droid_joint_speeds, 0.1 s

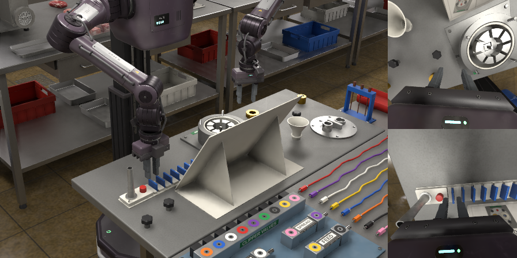R joints 95 57 -125 95 -59 -1 127, 459 -337 68, 1 0 -100, -1 100 0, 21. L joints 95 47 -113 121 -72 -7 -44, 377 173 134, 0 0 -100, -44 -90 0, 45. Torso joints 846. Base. Camera 1596 -1192 1013, -65 59 -49, 67 75 1

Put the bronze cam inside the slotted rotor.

[-0.03, -0.02, -0.01, -0.02, 0.03, 0.00, 0.00, 0.81, 0.06, 1.01, -0.31, -0.07, 0.15, -0.13, -0.33, 0.47, 0.012, 0.000, 0.000, 0.00]
